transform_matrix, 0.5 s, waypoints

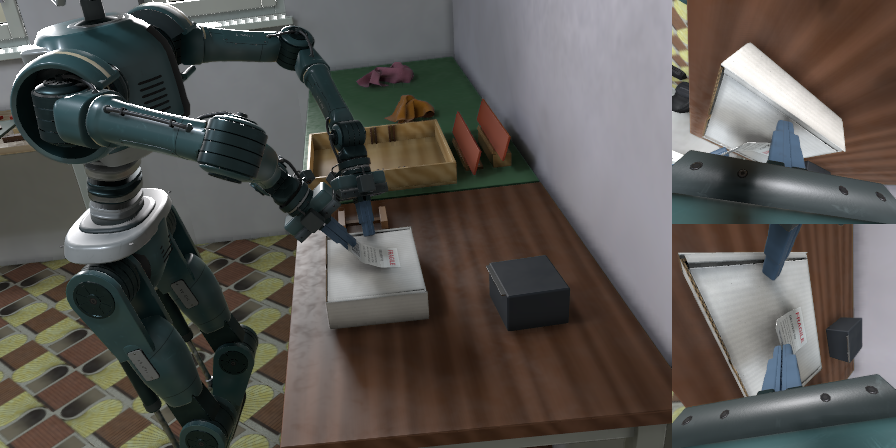R 448 -62 109, 64 7 -76, 76 9 64, 0. L 478 47 74, 15 -49 -86, 85 51 -14, 0. Base. Camera 611 -1213 747, -14 88 -46, 99 10 -12
right matrix: -0.110 0.760 0.641 0.448 0.994 0.086 0.069 -0.062 -0.003 0.645 -0.764 0.109; gripper: 0.000
left matrix: -0.507 0.848 0.155 0.478 0.704 0.511 -0.493 0.047 -0.497 -0.141 -0.856 0.074; gripper: 0.000
base: 0.000 0.000 0.000

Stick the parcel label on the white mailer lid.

right matrix: -0.109 0.761 0.639 0.445 0.994 0.086 0.068 -0.062 -0.003 0.643 -0.766 0.093; gripper: 0.003
left matrix: -0.509 0.847 0.150 0.477 0.708 0.512 -0.487 0.047 -0.489 -0.142 -0.860 0.066
